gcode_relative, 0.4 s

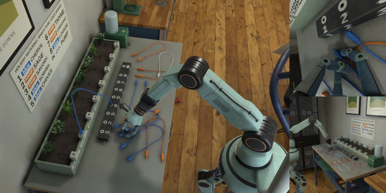R 582 -72 840, 49 44 -75, -57 -49 -66, 24, tips 0 26 109, 15 9 147, -15 9 147. Base. Camera 342 663 2072, 11 -63 -77, -98 -17 1

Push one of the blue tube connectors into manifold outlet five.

G91 G1 X0.0 Y0.0 Z0.0 A0.0 B0.0 C0.0 S5.3
M100 (thumb) 0.0 1.1 -2.7
M100 (index) -14.3 -9.3 -8.8
M100 (middle) 13.4 -10.4 -8.4
